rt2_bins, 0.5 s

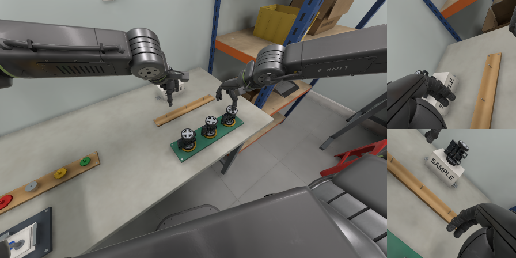R 463 -233 891, -1 -1 -100, 95 33 -2, 60, tips 11 1 104, 20 73 106, 5 73 105, -8 33 56, -18 33 50. L 500 -40 933, 1 -1 -100, -94 35 -1, 64, tips 13 -1 105, 20 -77 106, 6 -78 106, -8 -34 55, -18 -33 50. Base. Camera 123 -18 1225, 59 -15 -79, -25 -97 0

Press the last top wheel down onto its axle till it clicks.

0 128 129 130 126 131 128 99 130 132 128 128 129 128 128 130 128 128 128 128 128 128 128 128 129 127 128 128 128 51 128 128 128 128 128 128 128 128 128 128 128 128 128 128 128 128 128 128
